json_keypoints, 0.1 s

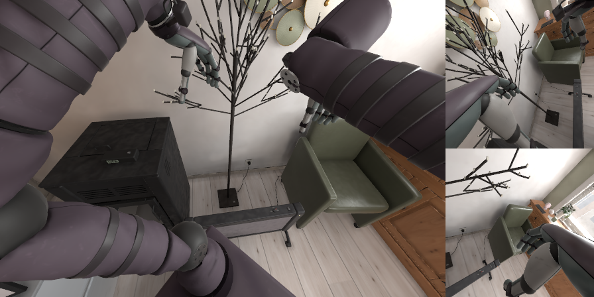R 493 77 1221, 0 0 -100, 97 -23 0, 69, tips 15 1 140, 21 85 141, 4 85 141, -12 86 136, -27 85 121. L 331 360 1299, 0 0 -100, -100 0 0, 114, tips 15 24 137, 21 -109 141, 4 -109 141, -13 -110 136, -28 -111 118. Camera 47 62 1479, 56 43 -71, 61 -79 0
{"right": {"points": [493.5, 76.8, 1340.6, 450.1, 87.1, 1220.6, 536.5, 66.9, 1220.5], "thumb": [15.3, 1.3, 139.5], "index": [21.0, 85.0, 140.7], "middle": [4.0, 85.2, 140.6], "ring": [-12.5, 85.6, 136.0], "little": [-27.3, 85.3, 120.8]}, "left": {"points": [331.5, 360.6, 1419.4, 264.1, 360.4, 1299.5, 398.3, 360.6, 1299.2], "thumb": [15.0, 24.4, 137.4], "index": [21.0, -109.2, 140.6], "middle": [4.0, -109.3, 140.5], "ring": [-12.5, -110.0, 135.9], "little": [-28.1, -111.1, 118.1]}}

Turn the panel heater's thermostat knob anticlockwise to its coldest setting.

{"right": {"points": [503.5, 73.5, 1276.2, 471.9, 88.0, 1156.3, 534.6, 59.1, 1156.1], "thumb": [15.3, 11.3, 139.5], "index": [21.0, 73.0, 140.7], "middle": [4.0, 73.2, 140.6], "ring": [-12.5, 73.6, 136.0], "little": [-27.2, 73.3, 120.8]}, "left": {"points": [332.4, 360.5, 1419.7, 265.1, 360.4, 1299.8, 399.3, 360.6, 1299.6]}}
